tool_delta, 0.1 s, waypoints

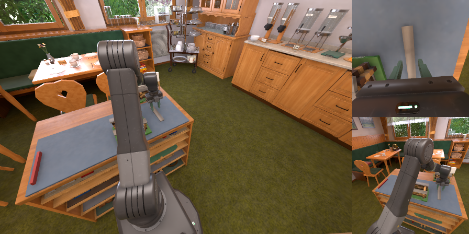R -146 574 688, 0 100 0, 85 0 53, 42. Base. Camera 1402, 0 70 72, 100 0 0

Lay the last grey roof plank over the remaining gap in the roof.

R500499504500500499500 B500500499
